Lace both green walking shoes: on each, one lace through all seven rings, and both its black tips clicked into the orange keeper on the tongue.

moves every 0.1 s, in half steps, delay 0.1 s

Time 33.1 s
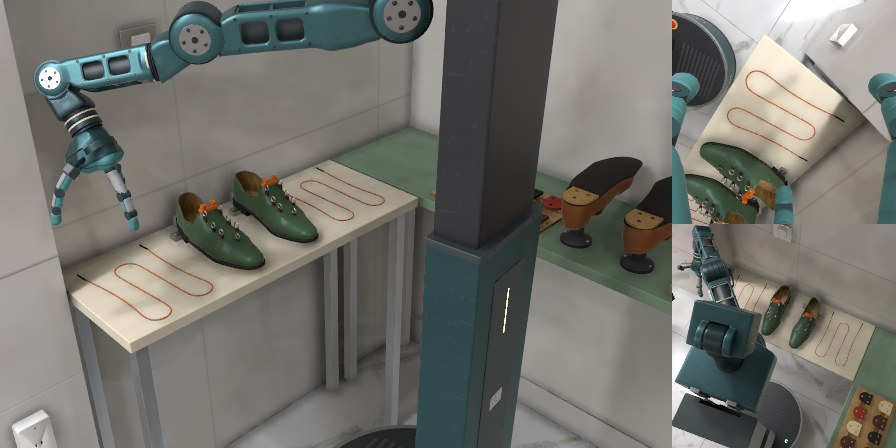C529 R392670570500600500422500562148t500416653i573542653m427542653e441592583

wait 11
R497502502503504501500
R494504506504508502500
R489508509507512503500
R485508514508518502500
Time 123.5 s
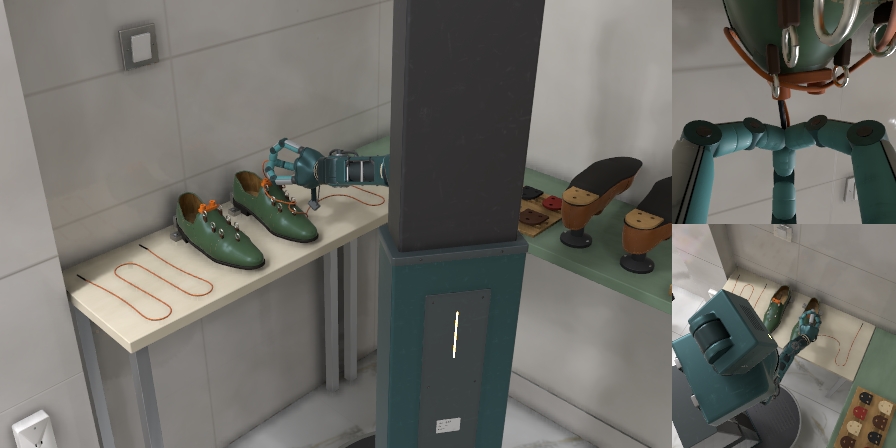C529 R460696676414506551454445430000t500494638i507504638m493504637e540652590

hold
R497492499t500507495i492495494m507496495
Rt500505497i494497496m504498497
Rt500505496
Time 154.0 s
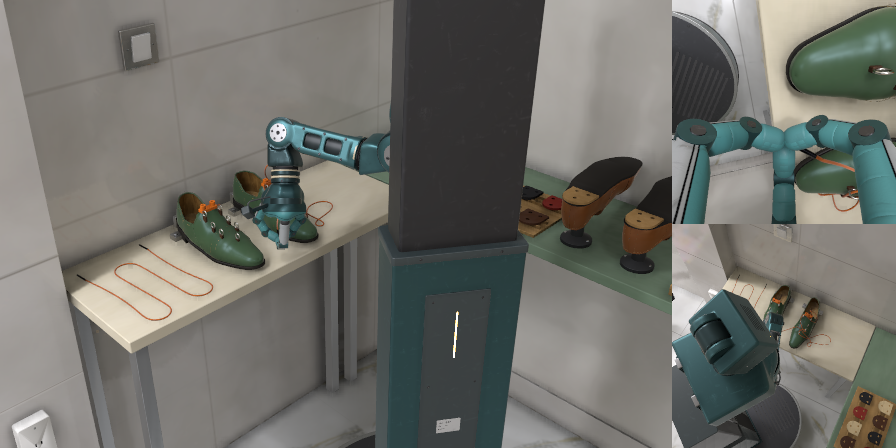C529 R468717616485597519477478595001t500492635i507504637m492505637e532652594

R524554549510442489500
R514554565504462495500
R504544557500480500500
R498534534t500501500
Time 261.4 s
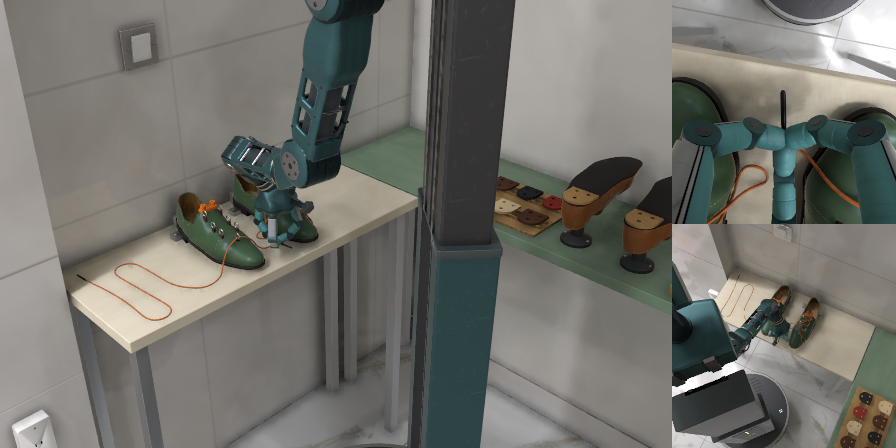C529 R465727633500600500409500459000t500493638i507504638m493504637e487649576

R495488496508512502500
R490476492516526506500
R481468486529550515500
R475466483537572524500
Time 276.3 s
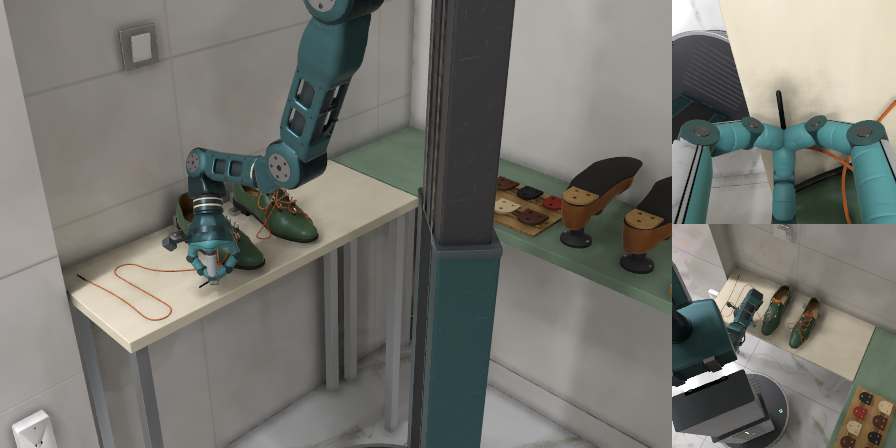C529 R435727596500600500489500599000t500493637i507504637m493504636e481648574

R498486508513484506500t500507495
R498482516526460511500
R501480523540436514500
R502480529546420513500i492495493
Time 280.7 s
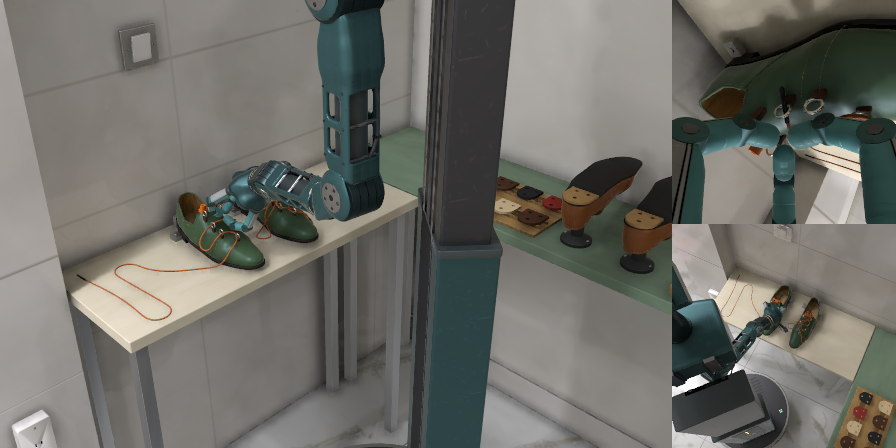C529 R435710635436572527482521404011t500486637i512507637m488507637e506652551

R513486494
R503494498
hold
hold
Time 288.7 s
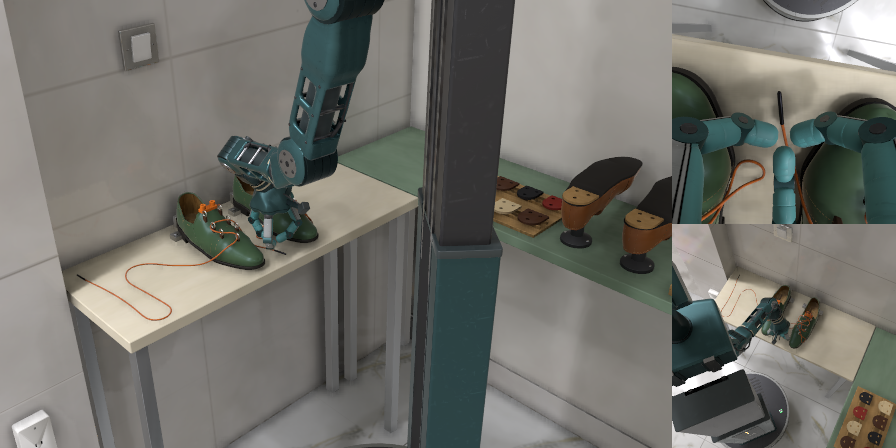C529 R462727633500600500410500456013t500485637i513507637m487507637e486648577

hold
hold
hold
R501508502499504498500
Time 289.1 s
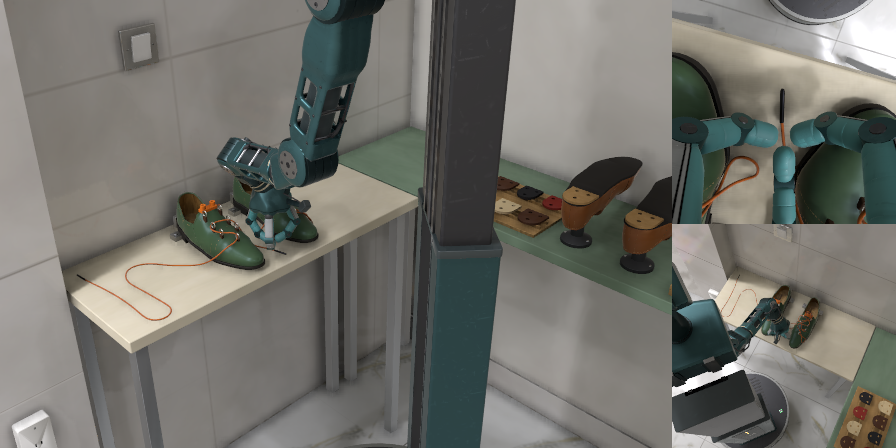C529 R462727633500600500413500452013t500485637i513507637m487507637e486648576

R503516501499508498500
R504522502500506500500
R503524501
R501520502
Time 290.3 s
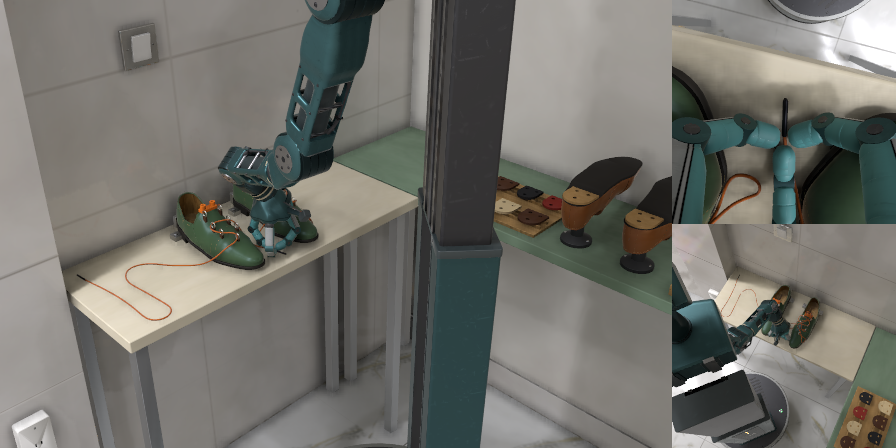C529 R462733634500600500411500455007t500488637i510506637m490506635e484647579

Rt500505500i495497500m503498501
Rt500499500i500500499
Ri501500499m504498501
Rt500502498i497498498m501499499
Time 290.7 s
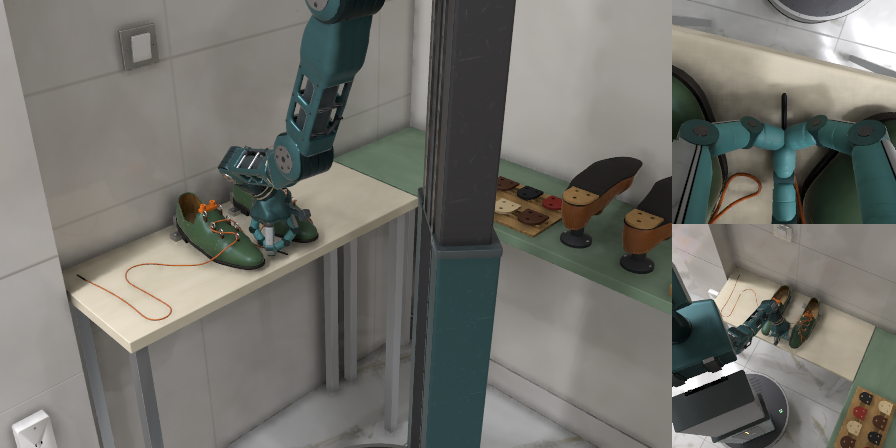C529 R462733634500600500411500455000t500492637i507504638m492504636e484647579

Rt500506497i493496496m503498497
Rt500508495i490494493m506497495
R501502497t500508495i490494493m507496495
R501492497
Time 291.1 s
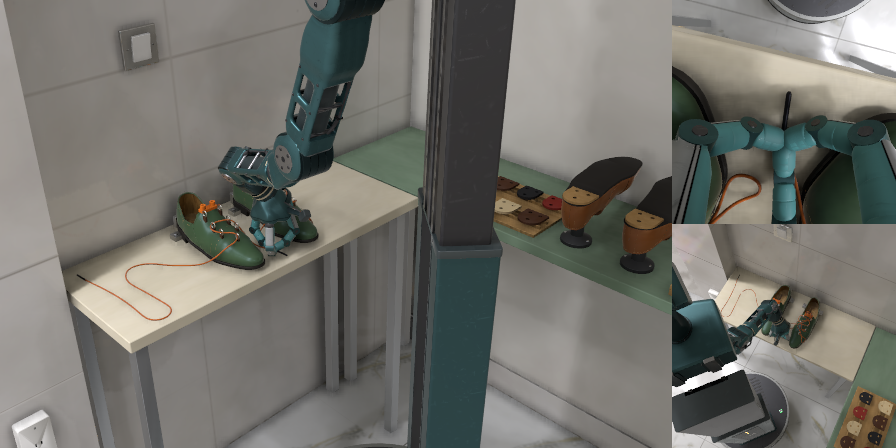C529 R462733634500600500411500455000t500492637i507504636m493504635e484647579

R501480497
R502470499t500507496i492495494m506497496
R500468500t500505497i494497496m503498497
R500478500i495497497m503498498
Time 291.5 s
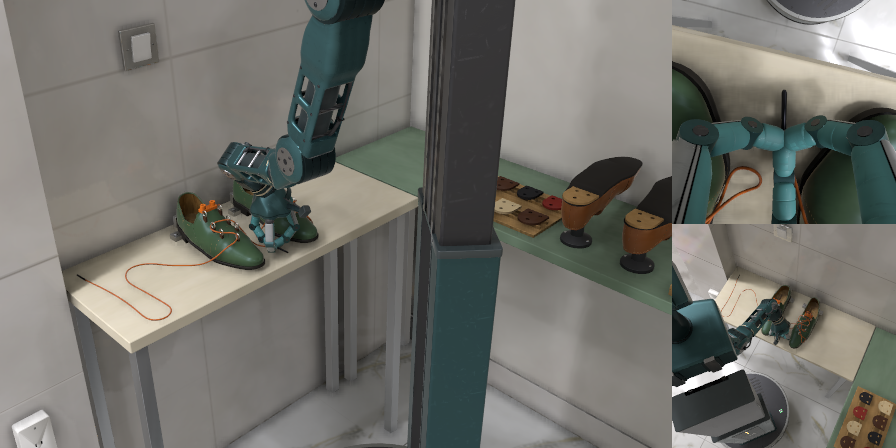C529 R463730634500600500411500455000t500492637i507504637m494504636e485648578

Rt500504497
Ri495497496
hold
hold
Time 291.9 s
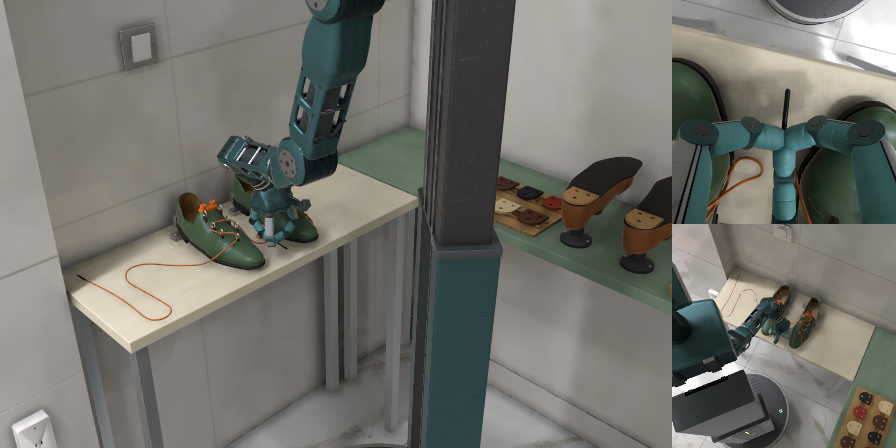C529 R463727634500600500411500455000t500492637i507504637m493504636e486648577

hold
hold
hold
R496486500503510505500
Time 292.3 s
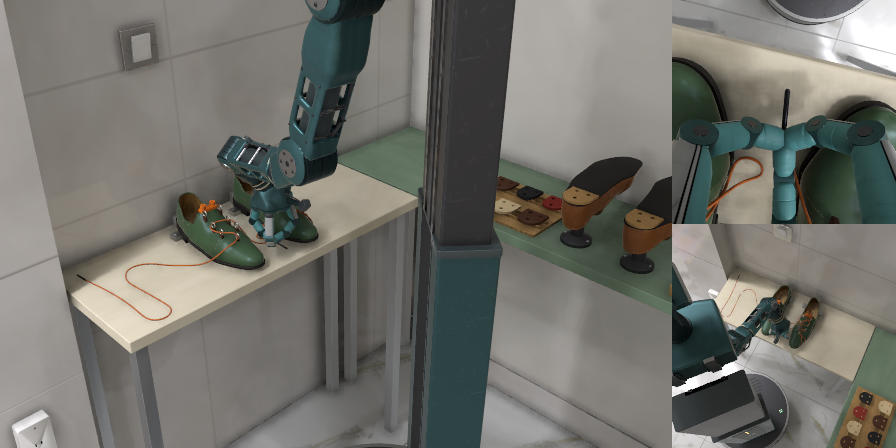C529 R463727634500600500411500455000t500492637i507504637m493504636e486648577

R489472502507524510500
R478462502510550520500
R467458505514572529500
R463458505517584534500
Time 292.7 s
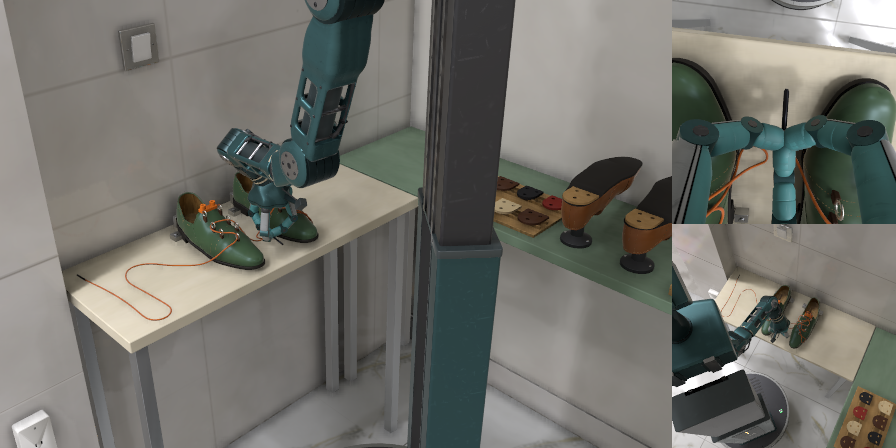C529 R460722634493600505405495471000t500492637i507504637m493504636e487649576

R462460508518588536500t500505497i494496496m504498497
R460462509517588537500t500506496i493496495m505497496
R459462510516588540500i492495494
R456462509515586542500i493496495
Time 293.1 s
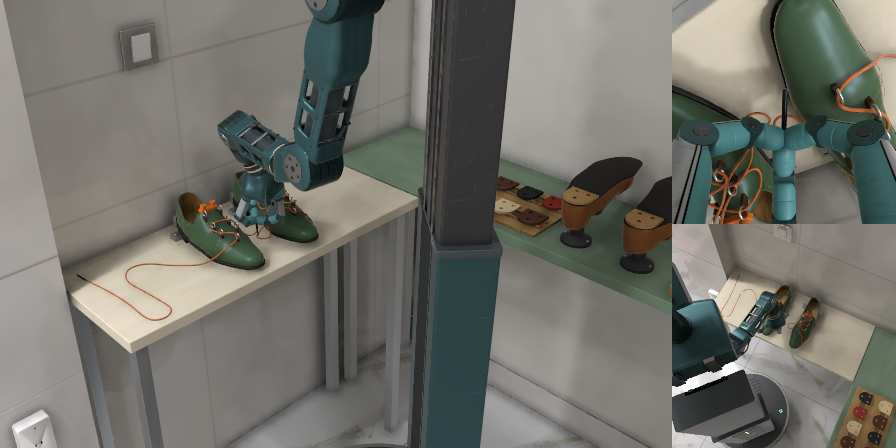C529 R452714636478594526408471528000t500492637i507504637m493504636e489649574

R456466509517586544500t500504497i495497496m503498498
R453470509517584544500
R452476510517580544500t500505497i494497496m504498497
R459488510513560535500t500506496i493496495
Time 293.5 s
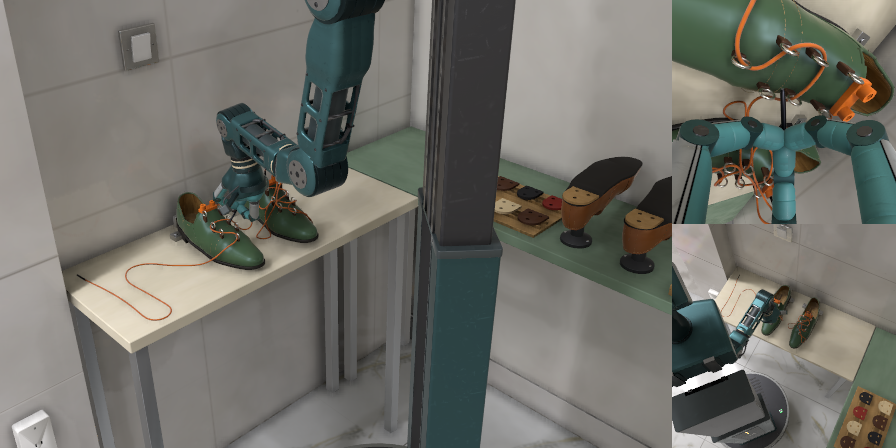C529 R442706639475582552452443567000t500492637i507504637m493504636e491650570

R469500511508538523500i493496494m505497496
R484502508503518512500i493496495
Rt500504497i495497496m503498498
R501500502
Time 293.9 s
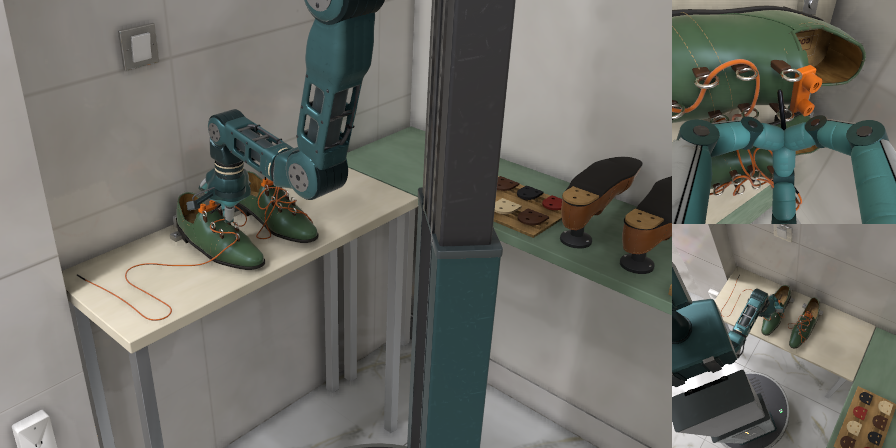C529 R436705641479574564485433573000t500492637i507504637m493504636e490651569

hold
hold
hold
R496500498500512500500
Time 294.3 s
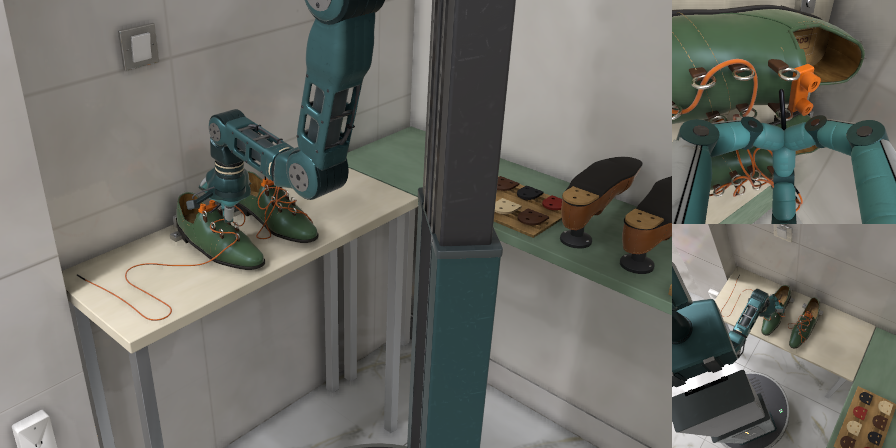C529 R436705641479574564486433573000t500492637i507504637m493504636e490651569

R492498495500524500500
R488500493500524500500
R487504492499516498500
R485506491
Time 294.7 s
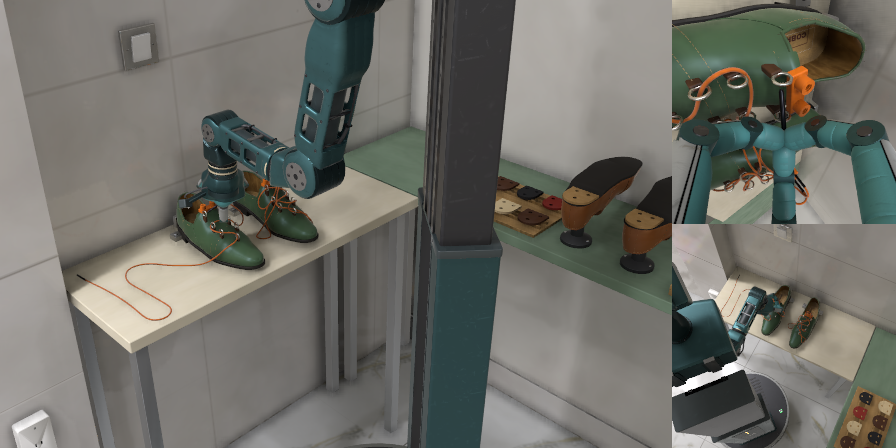C529 R435705640487574566494433574000t500492637i507504637m493504636e489650569

R483508492
R483510492
R483508492
R490504495
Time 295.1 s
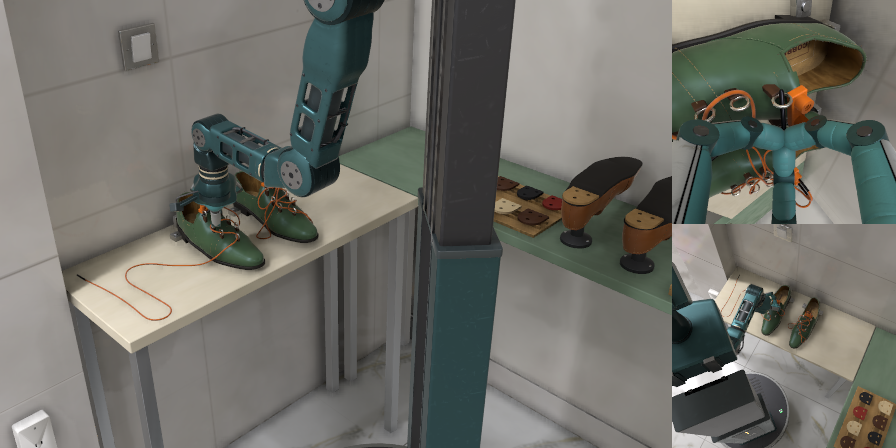C529 R431706639490574566496433574000t500492637i507504637m493504636e486650570

hold
hold
hold
hold
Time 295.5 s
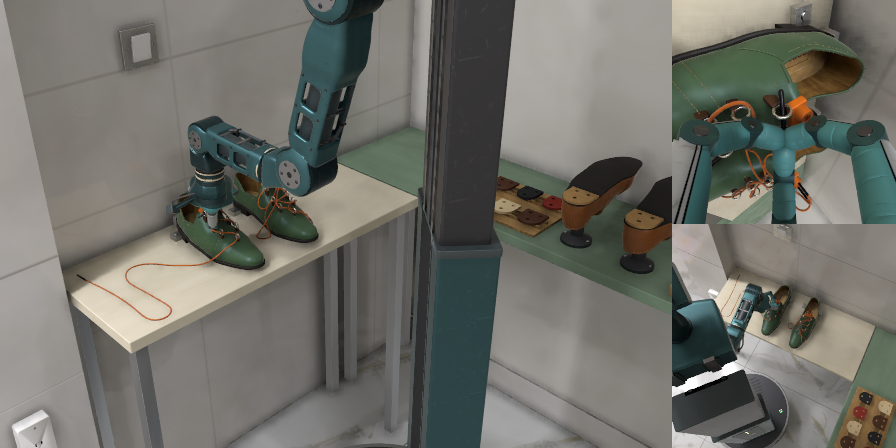C529 R430707638489574566496433574000t500492637i507504637m493504636e486650570

Rt500503497i496498497m502499498
Rt500498498i501501498m498501499
Rt500494499i505503499m495503500
Rt500494500i506503500m495503501
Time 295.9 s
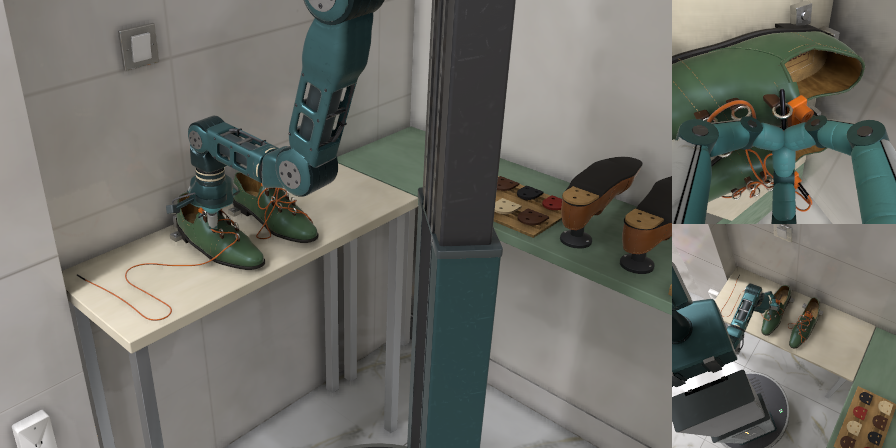C529 R430707638489574566496433574000t500491637i507504637m493504636e486650570

hold
hold
hold
hold
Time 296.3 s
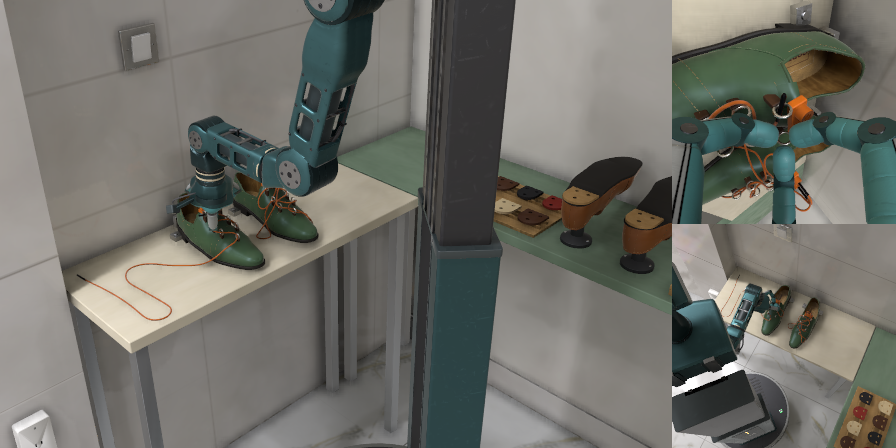C529 R430707638489574566496433574012t500486637i512507637m488507636e486650570

hold
hold
R503494493
R506484487
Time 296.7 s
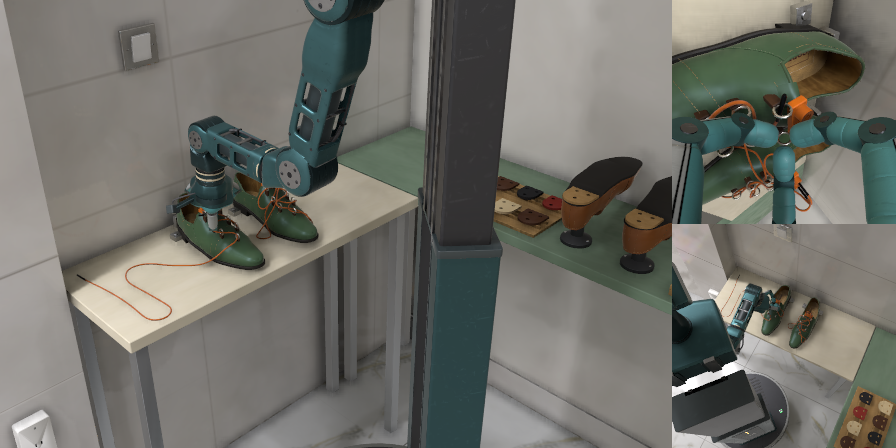C529 R430707638489574566496433574012t500486637i513507637m488507636e486650570

R507476481
R506474480
R503482486
hold
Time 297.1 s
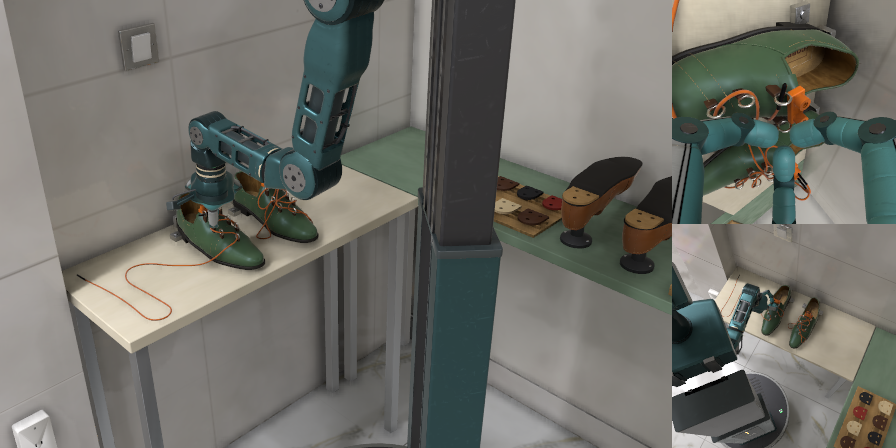C529 R431703635489574566496433574012t500486637i513507637m488507636e488650568

hold
R500500500
hold
R498500497503498498500t500498500i501501500m498501500
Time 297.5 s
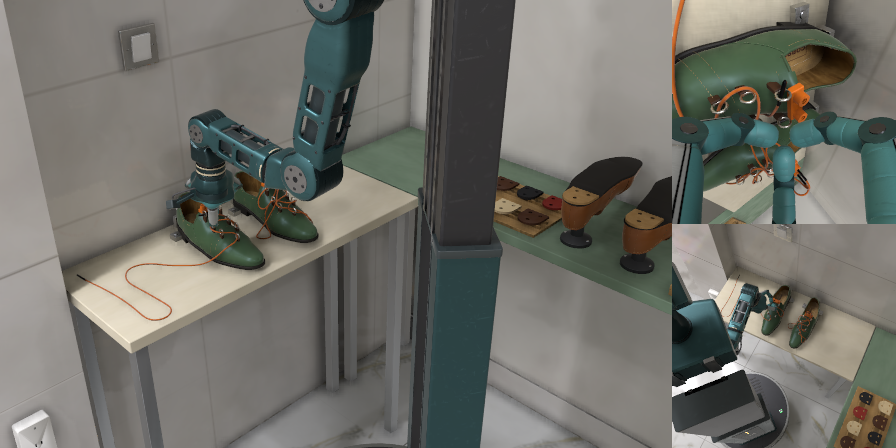C529 R431702634489574566496433574012t500486637i513507637m488507636e488651567

R488504493511490488500
R476512489522478471500t500499500
R462524489537464450500
R453532490547456436500
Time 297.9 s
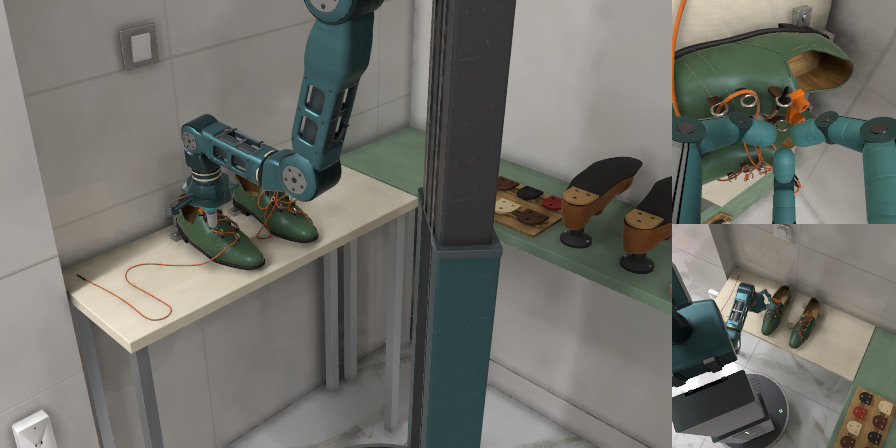C529 R429703633491570571485429568015t500484637i514508637m486508636e486650567

R455530493548454438500
R467526500538462452500
R490520511520478473500
R505512518
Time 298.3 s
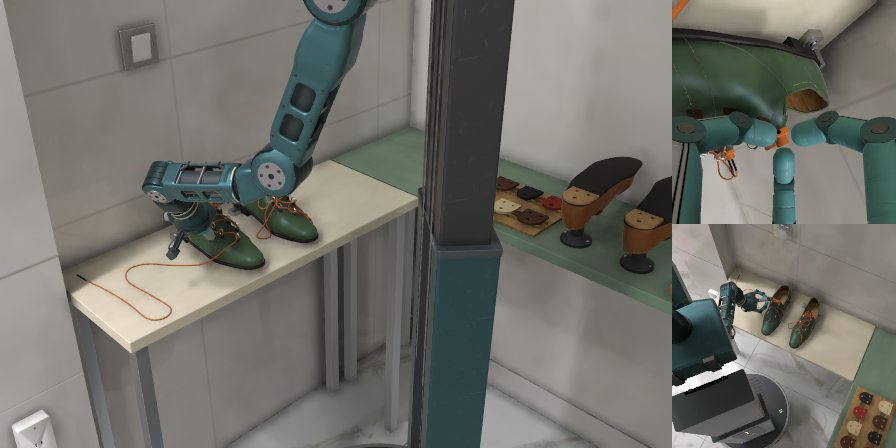C529 R421708632491548587439428533016t500484637i514508637m486508637e474647566

hold
R503502505t500504500i496498500m503498500
Rt500505500i495497500m504497500
Rt500505500m504497500
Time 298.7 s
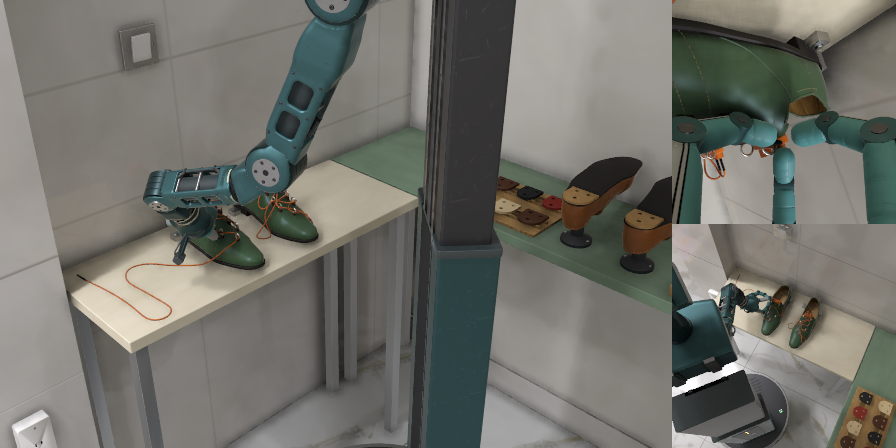C529 R421710635490546588435430529014t500485637i513508637m487508637e472646567

Rt500505500i495497500m505497500
Rt500505500i495497500m505497500
Rt500503500i495497500m502499500
Rt500499499i495497499m500500499
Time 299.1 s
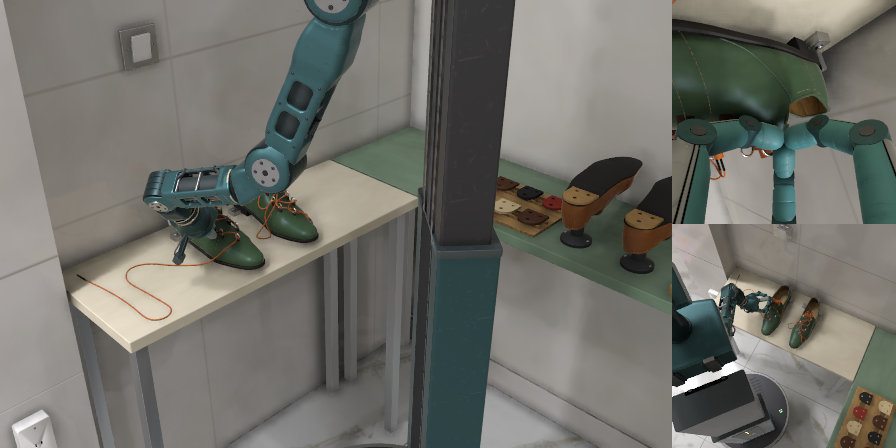C529 R421710635491546588435430529002t500491637i507504637m492505637e472646567

Ri494496499
Rt500505497i494497495m506496496
Rt500507497i494497494m507496496
R497500499500498500500
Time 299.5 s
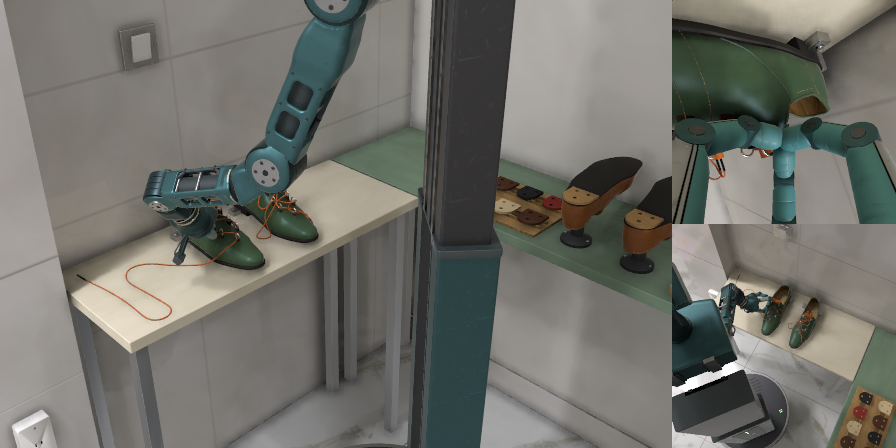C529 R421710635491546588435430529000t500491637i503502637m492505637e473646567

R490498495498492504500
R481498489497484507500
R477498486497482509500
R478498488497484509500
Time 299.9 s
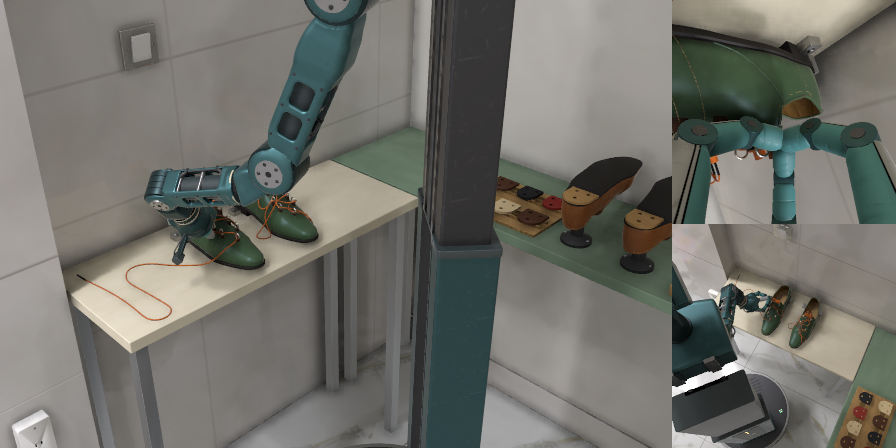C529 R419710634485547587435429527000t500492637i503502637m492505637e474647566

hold
R494500499
R498500501500498500500
hold
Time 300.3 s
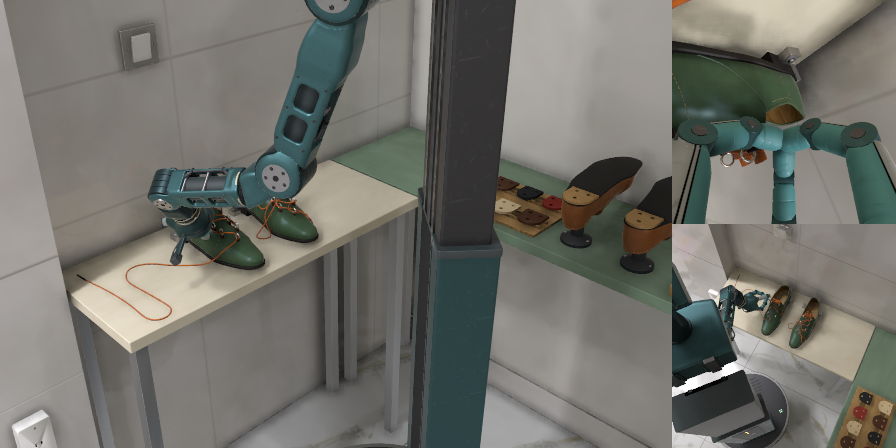C529 R416709632477547585436427523000t500492637i503502637m492505637e477648565

hold
R489498490498496494500
R480498480496488483500
R478508466493468464500
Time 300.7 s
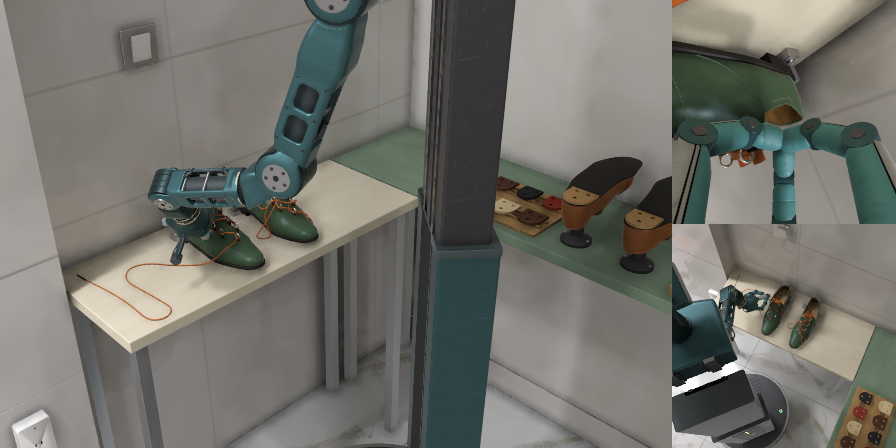C529 R415709632476548584435428523000t500492637i503502637m492505637e476648565

R489520457490452447500
R505526449489444443500
R517526449491442449500i497498496
R527528449491444456500
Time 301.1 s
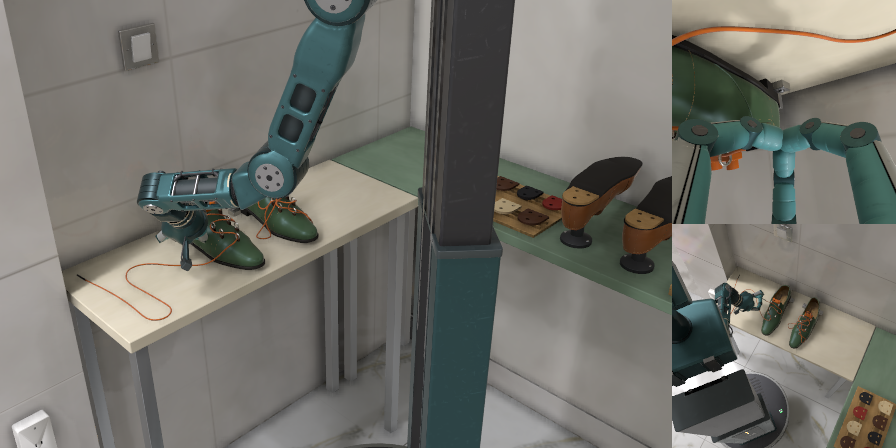C529 R413713623470561573412453503000t500492637i503502637m492505637e474647564

R530526450492448462500
R532524451494450468500
R533524452493454474500
R535522451495456477500
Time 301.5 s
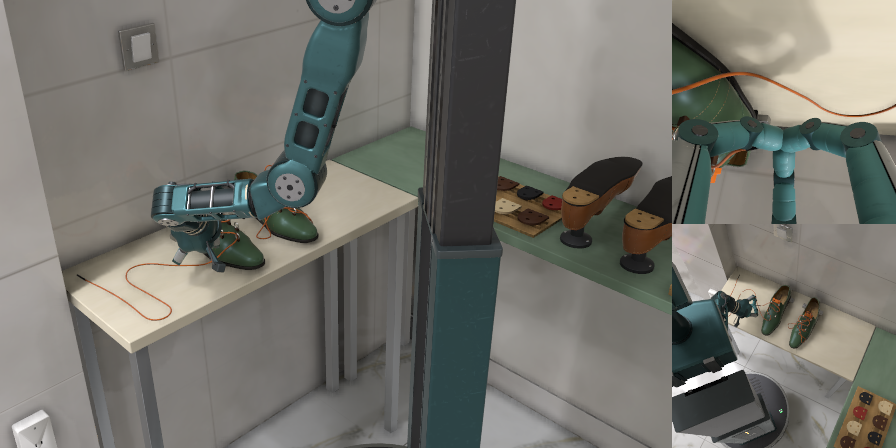C529 R418718612464574557407478470000t500492637i503502637m492505637e483650560

R536520453494458480500
R539518453494460480500
R542516454494462483500
R543516453495464484500
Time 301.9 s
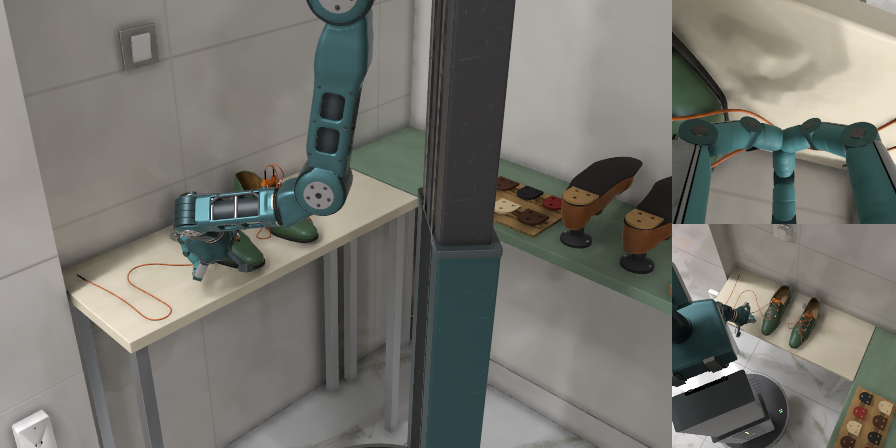C529 R426723602462582542418490444000t500492637i503502637m492505637e495652557

R544514455495466484500
R546510456494466483500
R548508460495468482500
R552506466495468477500
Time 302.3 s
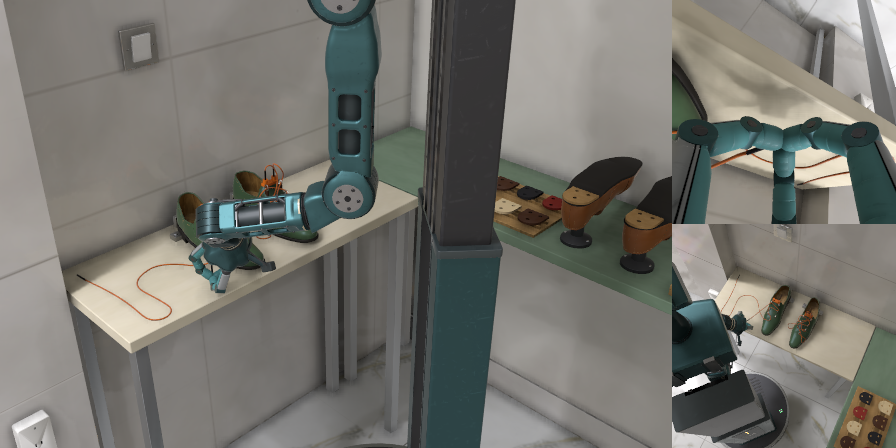C529 R435726592463588529433496426000t500492637i504502638m492505637e507653555

R551502479496468472500t500505497
R538500507497472466500
R521502536503478465500
R499508553505486471500
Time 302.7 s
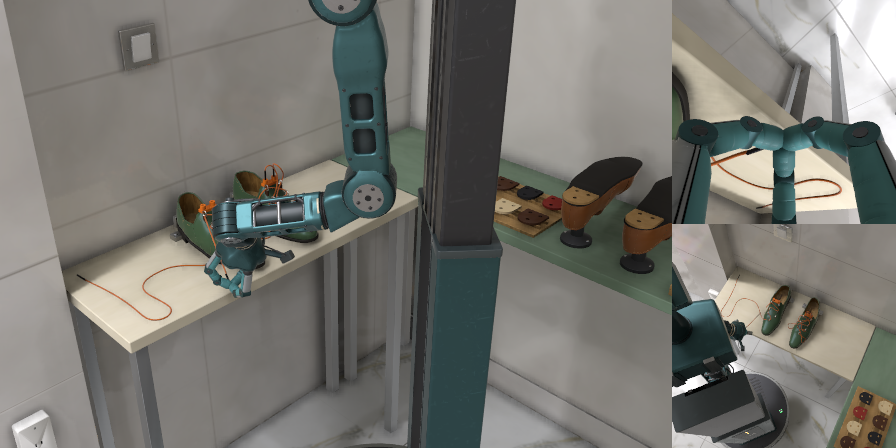C529 R445727588475595519451505413000t500492637i505503638m492505637e513652554

R485516555505492478500
R483522544502496489500
R490522528502498496500t500504498i496498497m505497497
R496514512t500501499i499499499m502499499
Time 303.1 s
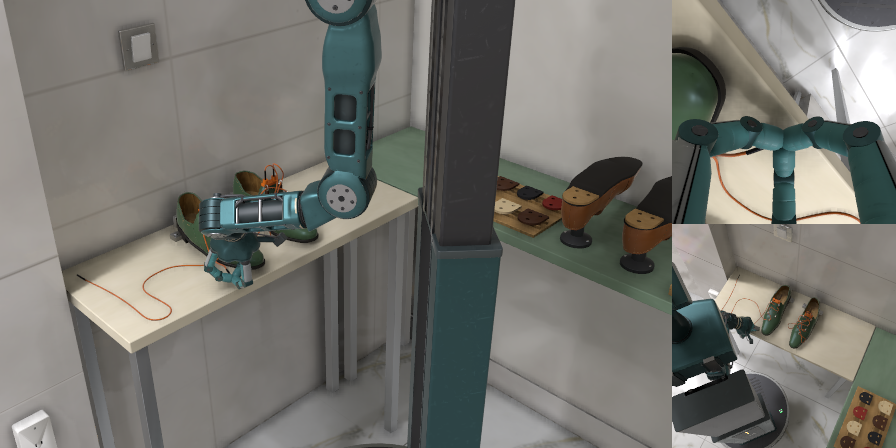C529 R444729599489597520460515410000t500492637i505503638m492505637e503653555

Rt500499500i501500500m499500500
Rt500499500i501501500m499501500
Rt500494499i507504499m495503499
Rt500495499
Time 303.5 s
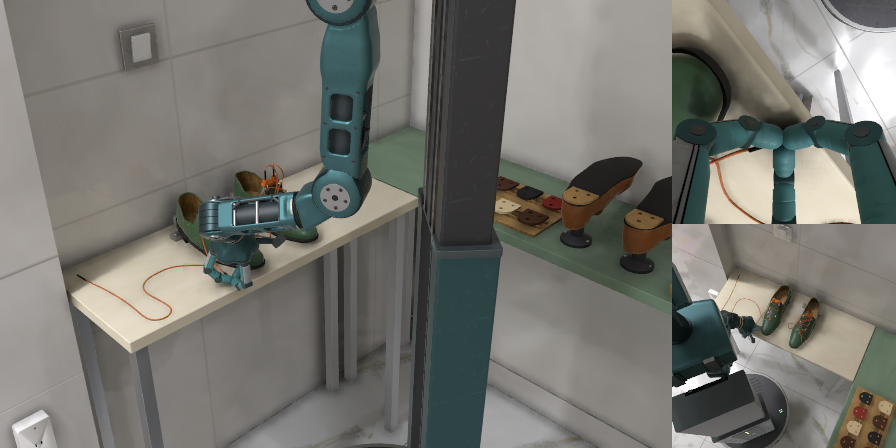C529 R444731600489597521460515410002t500490638i506504638m491505638e501653556

Ri505503499m497502499
hold
hold
hold
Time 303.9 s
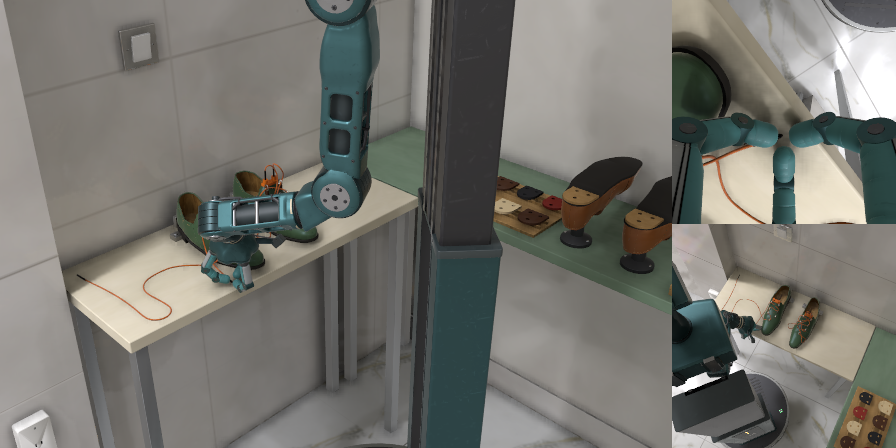C529 R443731600489597521460515410013t500485637i512507637m487507637e501653556

hold
R498486501497508499500
R496474505494522499500
R488478515487556501500
